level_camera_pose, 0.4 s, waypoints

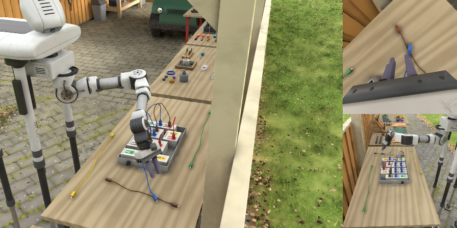R -52 927 1143, 32 89 -31, -70 1 -71, 26. Base. Camera 1026, 1 48 88, 100 -2 0
R487732536532589469430501429026 B500500500

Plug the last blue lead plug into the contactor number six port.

R486733525537576447417501444026
